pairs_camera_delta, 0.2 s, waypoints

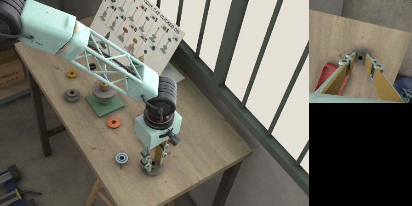R -5 192 1563, -7 62 78, -80 44 -42, 34. Camera 1379, 7 -62 -78

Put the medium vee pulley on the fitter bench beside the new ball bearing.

position x=+0 y=-1 z=+0 rotation rx=-0.1 ry=+0.0 rz=+0.1 grip=+16
